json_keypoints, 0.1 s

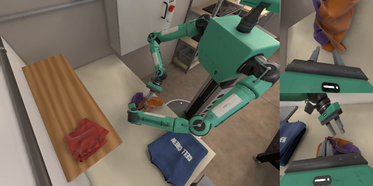R 546 -11 943, 64 51 -57, 62 -79 -1, 3. L 657 -4 875, -23 -65 -72, -13 76 -64, 46. Base. Camera 818 473 1776, -22 -54 -81, -95 31 5
{"right": {"points": [469.4, -72.4, 1012.3, 539.2, -2.3, 943.5, 553.1, -20.0, 943.3]}, "left": {"points": [685.0, 73.9, 962.3, 652.5, 21.0, 854.4, 661.3, -29.1, 896.5]}, "base": [0.0, 0.0, 0.000]}

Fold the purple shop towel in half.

{"right": {"points": [469.3, -72.4, 1012.3, 539.7, -3.1, 943.5, 552.4, -19.2, 943.3]}, "left": {"points": [670.2, 59.5, 933.7, 644.5, -7.0, 831.7, 655.5, -51.4, 879.2]}, "base": [-0.2, 0.0, 0.000]}
